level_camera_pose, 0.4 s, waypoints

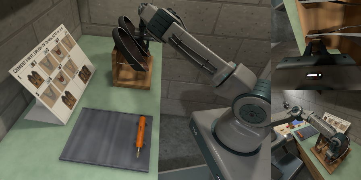R 72 555 979, 1 100 -1, -99 1 13, 26. Camera 665, 3 66 75, 100 -4 0
R518639495501600499401501513026

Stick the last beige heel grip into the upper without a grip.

R518642495501600499401501513021
